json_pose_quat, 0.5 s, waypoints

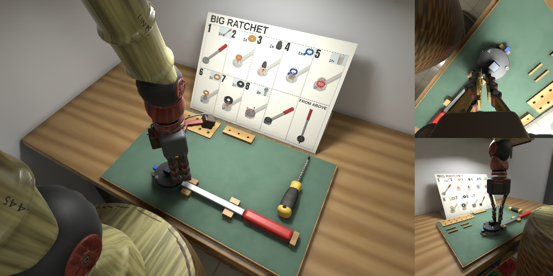R 326 37 65, 0 0 -100, 74 67 0, 7. Camera 18 -244 654, 56 35 -75, 47 -88 -6
{"arm": {"position": [0.326, 0.037, 0.065], "rotation": [0.001, -0.406, -0.914, 0.001], "gripper": 0.007}}

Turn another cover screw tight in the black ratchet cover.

{"arm": {"position": [0.321, 0.035, 0.065], "rotation": [0.000, -0.810, -0.587, 0.002], "gripper": 0.017}}
